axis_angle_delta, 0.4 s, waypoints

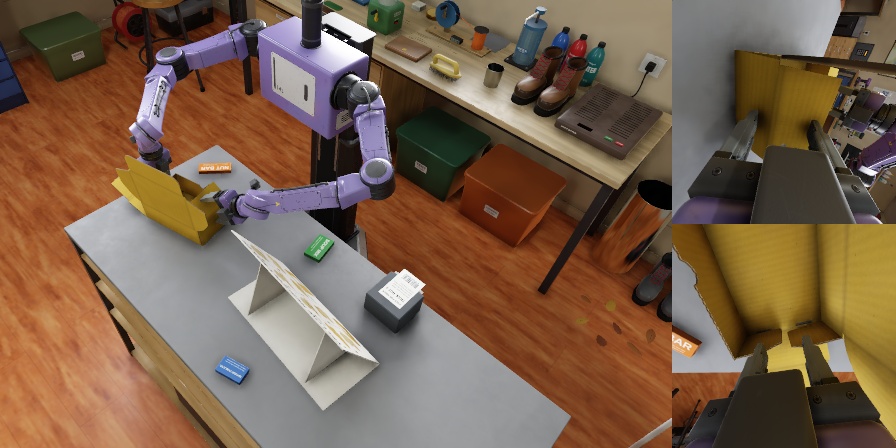R 591 -120 902, 3 0 -100, 98 21 3, 51. L 540 89 914, 18 -80 -57, 13 -56 82, 72. Base. Camera 1099 1035 2065, -51 -42 -75, -69 73 6

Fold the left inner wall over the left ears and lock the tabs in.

right position: -0.2 -0.2 -1.7; rotation: 0.08 0.99 0.12 1.0; gripper: 5.2
left position: 0.5 -0.5 -0.4; rotation: 0.96 0.26 -0.03 5.5; gripper: 7.2
base: 0.0 0.0 0.0
